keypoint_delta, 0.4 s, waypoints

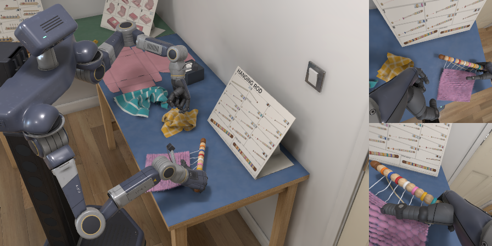R 23 1157 1035, 3 95 30, 100 -5 7, 20, tips 107 0 80, 25 34 78, 5 35 75, -8 36 56, -15 24 66. L -63 989 1301, -44 56 -70, -57 -78 -27, 26, tips 16 -19 107, 16 -75 108, 7 -44 74, -10 -40 66, -22 -39 59. Base. Camera 1953, -1 63 78, 100 2 0

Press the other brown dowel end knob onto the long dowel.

R510496511503503490494503491t500500500i501500500m500500500r498502502l502500500 L459471519502552537523541545t500500500i500500500m500500500r500500500l501500499 B500500500
